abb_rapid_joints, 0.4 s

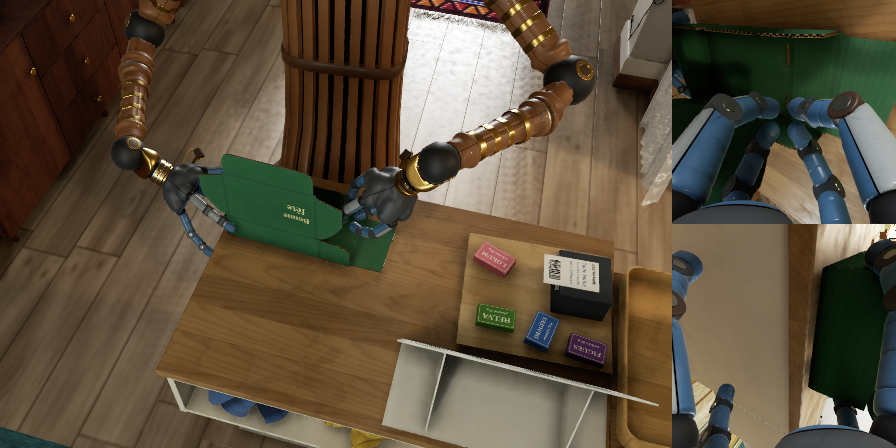R joints 89 37 -105 98 95 -68 -35, 553 -159 827, 9 87 -49, 74 27 61, 195, tips 0 -110 179, 113 -8 177, -4 110 178, -110 0 179. L joints 64 60 -94 108 90 -74 -11, 595 149 945, -7 -59 -81, -63 65 -42, 20, tips 0 20 179, 19 0 179, 1 -20 179, -20 0 179. Torso joints 402. Base. Camera 1537 284 2119, -61 -11 -78, -19 98 1
T_ROB_R: MoveAbsJ [88.9,37.4,-104.6,97.9,95.5,-68.2,-35.2], vmax, fine, tool0;
T_ROB_R: g_MoveTo 195.4;
T_ROB_R: Set_thumb [0.0,-109.7,178.6];
T_ROB_R: Set_index [112.7,-7.8,176.9];
T_ROB_R: Set_middle [-4.3,110.0,178.1];
T_ROB_R: Set_ring [-109.6,0.0,178.8];
T_ROB_L: MoveAbsJ [64.1,60.2,-93.8,107.9,89.9,-74.2,-11.2], vmax, fine, tool0;
T_ROB_L: g_MoveTo 20.5;
T_ROB_L: Set_thumb [0.0,20.0,178.8];
T_ROB_L: Set_index [19.3,-0.4,179.0];
T_ROB_L: Set_middle [0.6,-20.1,178.5];
T_ROB_L: Set_ring [-19.6,-0.2,178.7];
Set_torso [401.7];
Set_base [0.0,0.0,0.0];

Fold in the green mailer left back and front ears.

T_ROB_R: MoveAbsJ [88.7,37.5,-104.9,98.0,94.6,-67.8,-34.8], vmax, fine, tool0;
T_ROB_R: g_MoveTo 185.2;
T_ROB_R: Set_thumb [0.0,-110.0,179.2];
T_ROB_R: Set_index [61.6,30.5,182.0];
T_ROB_R: Set_middle [33.6,63.0,182.1];
T_ROB_R: Set_ring [-110.1,0.0,178.7];
T_ROB_L: MoveAbsJ [63.2,54.6,-88.6,86.3,104.0,-76.8,-35.6], vmax, fine, tool0;
T_ROB_L: Set_thumb [0.0,20.8,178.7];
T_ROB_L: Set_index [19.4,-0.4,178.9];
T_ROB_L: Set_middle [0.5,-20.1,179.4];
T_ROB_L: Set_ring [-19.5,-0.3,178.8];
